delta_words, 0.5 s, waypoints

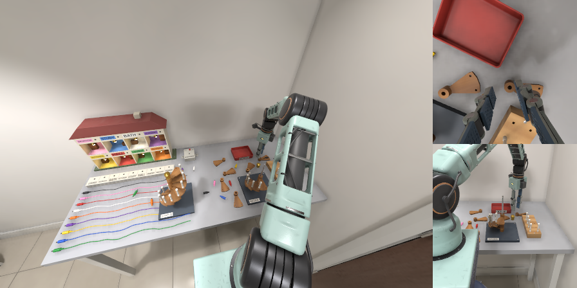R 278 660 649, -1 100 1, 59 0 81, 36. Base. Camera 728, 0 67 74, 100 0 0

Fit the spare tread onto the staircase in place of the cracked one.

R left 63 up 22 cw 34 B500500500
